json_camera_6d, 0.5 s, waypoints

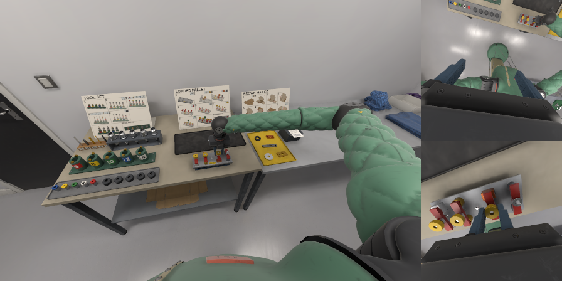R 46 71 842, 0 70 71, 99 -8 8, 28. L -319 -252 66, 0 70 71, 98 -13 12, 110. Base. Head -10 45. Camera 740, 0 -70 -71
{"right": {"position": [0.046, 0.071, 0.842], "rotation": [-0.112, -0.706, 0.699, 0.994, -0.078, 0.081], "gripper": 0.028}, "left": {"position": [-0.319, -0.252, 0.066], "rotation": [-0.174, -0.702, 0.691, 0.985, -0.126, 0.121], "gripper": 0.110}, "base": [0.000, 0.000, 0.000], "head": [-0.175, 0.784]}

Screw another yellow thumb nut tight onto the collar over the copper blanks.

{"right": {"position": [0.046, 0.072, 0.841], "rotation": [0.845, -0.378, 0.377, 0.534, 0.603, -0.593], "gripper": 0.000}, "left": {"position": [-0.319, -0.251, 0.065], "rotation": [-0.174, -0.701, 0.691, 0.985, -0.125, 0.121], "gripper": 0.110}, "base": [0.000, 0.000, 0.000], "head": [-0.175, 0.784]}
